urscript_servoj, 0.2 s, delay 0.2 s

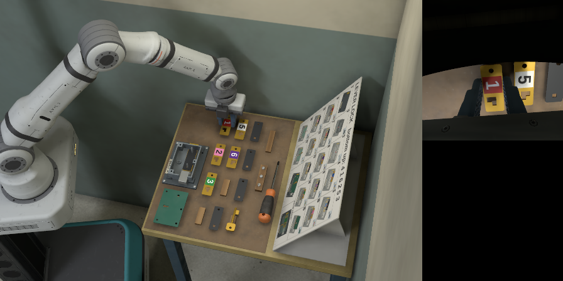R joints -16 45 90 0 44 -56, 632 166 26, 0 0 -100, 95 -31 0, 27. Torso joints 516. Base. Camera 645 -918 1544, -4 56 -83, 100 -6 -8
servoj([-0.2830, 0.7926, 1.5780, -0.0019, 0.7752, -0.9737])
rq_move(192)
set_torso([0.516])
set_base([0.000, 0.000, 0.0000])

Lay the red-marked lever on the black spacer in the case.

servoj([-0.2474, 0.6636, 1.7208, -0.0021, 0.7622, -1.0092])
rq_move(199)
set_base([0.000, 0.000, 0.0002])
